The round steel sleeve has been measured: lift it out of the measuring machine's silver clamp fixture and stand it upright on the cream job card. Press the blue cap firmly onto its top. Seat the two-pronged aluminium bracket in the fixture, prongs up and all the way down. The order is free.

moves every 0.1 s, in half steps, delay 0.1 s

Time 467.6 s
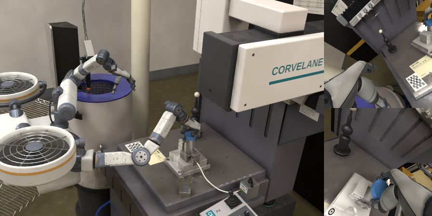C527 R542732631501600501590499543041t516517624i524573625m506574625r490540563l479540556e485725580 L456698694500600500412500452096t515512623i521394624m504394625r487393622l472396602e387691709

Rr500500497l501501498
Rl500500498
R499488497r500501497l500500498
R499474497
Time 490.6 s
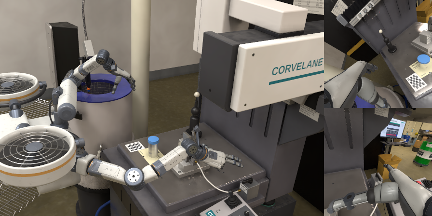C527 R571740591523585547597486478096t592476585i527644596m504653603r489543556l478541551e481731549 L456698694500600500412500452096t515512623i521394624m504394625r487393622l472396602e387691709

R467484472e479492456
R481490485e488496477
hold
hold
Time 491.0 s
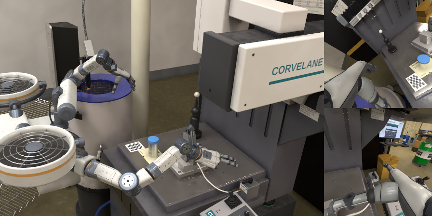C527 R565737586523585548597487478096t592476585i527644596m504654602r489543556l478541551e477730539 L456698694500600500412500452096t515512623i521394624m504394625r487393622l472396602e387691709

hold
hold
hold
hold
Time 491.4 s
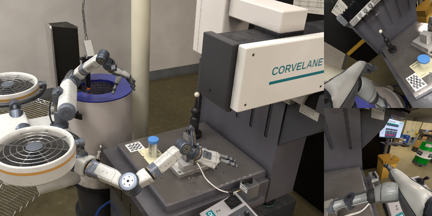C527 R565737586522585548597487478096t592476585i527644596m504654602r489543556l478541551e477730539 L456698694500600500412500452096t515512623i521394624m504394625r487393622l472396602e387691709

hold
hold
hold
hold
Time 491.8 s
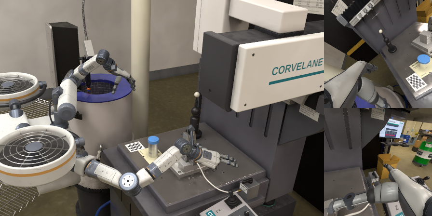C527 R565737586522585548597487478096t592476585i527644596m504654602r489543556l478541551e477730539 L456698694500600500412500452096t515512623i521394624m504394625r487393622l472396602e387691709

done
